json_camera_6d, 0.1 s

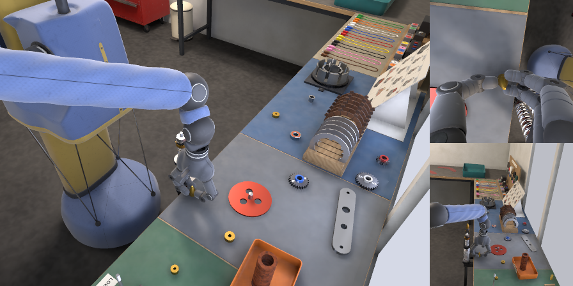R -66 151 959, -10 70 71, -82 -46 34, 9, tips 0 -17 158, 15 15 159, -15 14 160. Base. Camera 782, 3 -73 -68
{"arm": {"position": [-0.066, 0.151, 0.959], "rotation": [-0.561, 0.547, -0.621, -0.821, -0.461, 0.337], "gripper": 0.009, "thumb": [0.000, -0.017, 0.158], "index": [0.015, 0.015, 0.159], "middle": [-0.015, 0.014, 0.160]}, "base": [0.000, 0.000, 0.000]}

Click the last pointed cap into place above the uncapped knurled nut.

{"arm": {"position": [-0.065, 0.123, 0.937], "rotation": [-0.561, 0.547, -0.621, -0.821, -0.461, 0.336], "gripper": 0.000, "thumb": [0.000, -0.013, 0.157], "index": [0.015, 0.011, 0.158], "middle": [-0.015, 0.010, 0.158]}, "base": [0.000, 0.000, 0.000]}
